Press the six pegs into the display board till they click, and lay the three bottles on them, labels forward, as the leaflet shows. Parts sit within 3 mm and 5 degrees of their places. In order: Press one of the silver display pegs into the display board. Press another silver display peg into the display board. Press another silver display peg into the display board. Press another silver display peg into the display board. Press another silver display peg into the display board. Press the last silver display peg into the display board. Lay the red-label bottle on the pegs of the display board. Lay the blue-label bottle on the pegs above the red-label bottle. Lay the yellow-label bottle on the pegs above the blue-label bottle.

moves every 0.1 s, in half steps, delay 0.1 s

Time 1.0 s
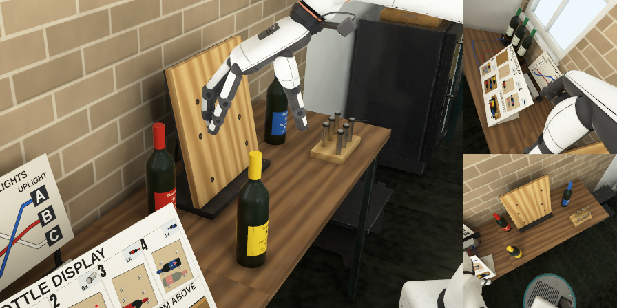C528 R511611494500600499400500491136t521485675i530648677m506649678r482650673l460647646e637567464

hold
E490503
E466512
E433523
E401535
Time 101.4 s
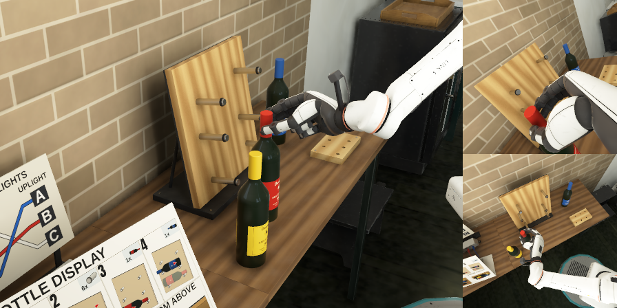C528 R527649571412546509511501599023t519544676i533587678m509589678r485561579l469559572e662571569

R531528502
R513522501501500497500
R505512502
R505502502500500500500
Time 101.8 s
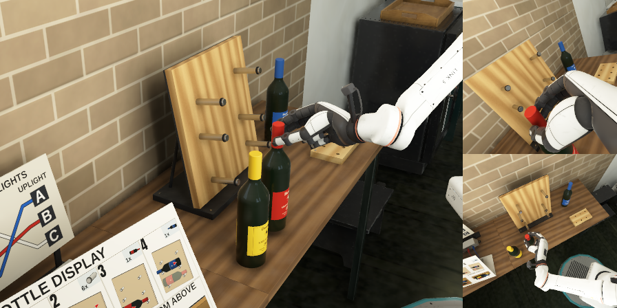C528 R530655571412547510511500599023t519544676i533587678m509589678r485561579l469559572e662571569

hold
Rt508527491m499485493
R503494501
hold
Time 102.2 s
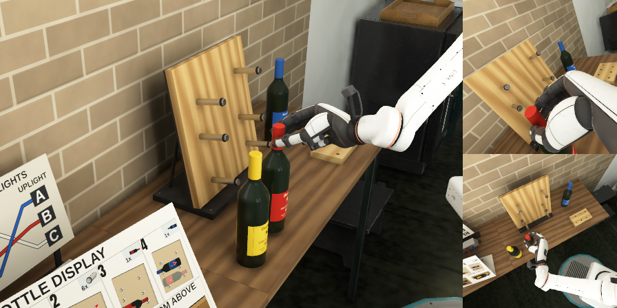C528 R530655571412547509511500599023t520544676i533587678m509588677r485561579l469559572e662571569

hold
R503496501
R503500503
R505504502
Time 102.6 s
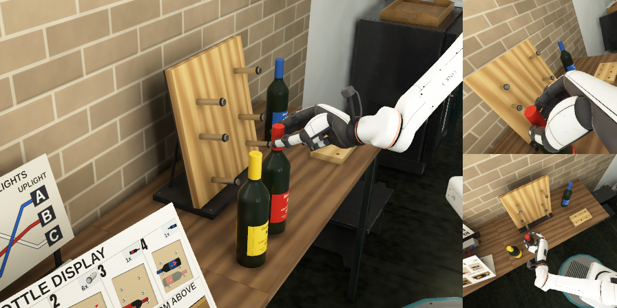C528 R530656571412547510511500599023t521544676i533587678m509588677r485561579l469559572e661571569

R504504500
R504504500
R503504501
R503504503
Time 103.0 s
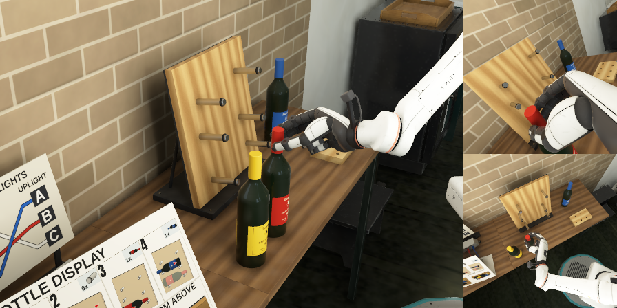C528 R530658571412547510511500599023t521544676i533587678m509588677r485561579l469559572e660571568

R503506503
R503510503
R503492503
R503492503
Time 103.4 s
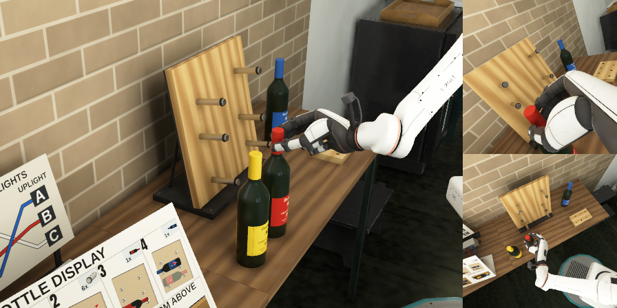C528 R530658571412547510511500599023t521543676i533587678m509588677r485561579l469559572e660571568

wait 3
Rt505528491m499487495
R503500501t502514496i499494498m499493497
Rt501500500i500499500m500499500
R503500503t500499500i500501500m500501500
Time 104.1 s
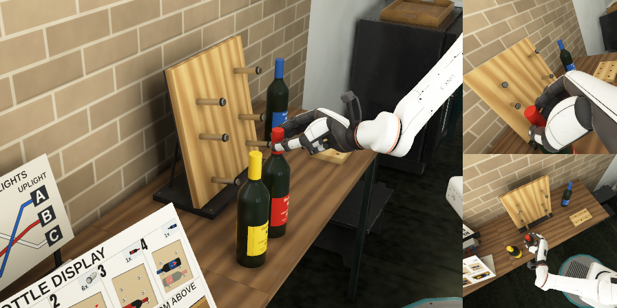C528 R530658570412547510511500599024t521542676i533587678m508588677r485561579l469559572e660571568

Rt500499500i500502500m501502500
R502502504t500500499i500503500m500503500
Rt500499500i500503500m500503500
Rt501493500i500510500m500509500r500500504l501498504
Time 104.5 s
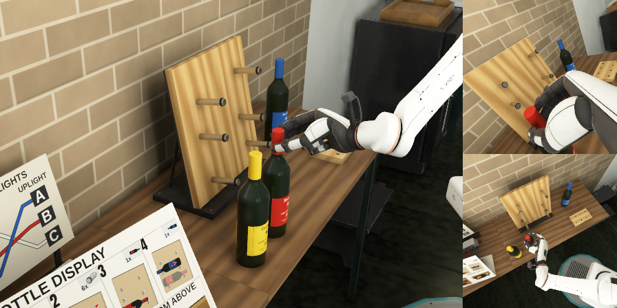C528 R530658571412547509511500599029t521539676i533590678m509590677r485561579l469559572e660571568

Rt501486500i500515500m500514500r500498505l500498504
R512492502t501484500m500513501r500497510l501497508
R528482499t500492500i501508500l501498506
R546474496t500499500r500500505l501500505
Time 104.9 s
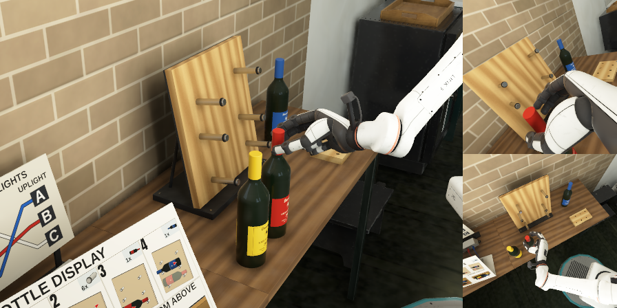C528 R532657571412547510511500599058t522525676i533604678m509604678r486558587l469556579e662571569

R557468495m500501500r500500503l501500502
R552470495t500502500r500500503l501500503
R540478498
R525488498r500499502
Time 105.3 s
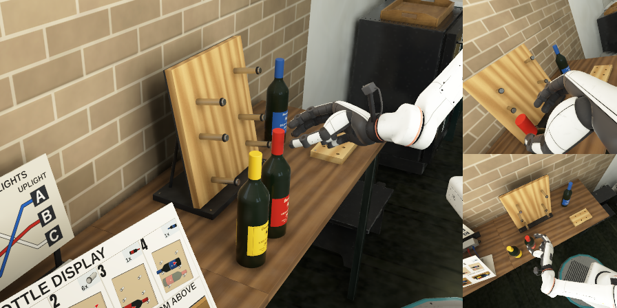C528 R544651569412547509511500599058t522526676i534606678m509606678r486558592l470556584e672568573

R511492500l500500501
hold
Rr500500501
hold
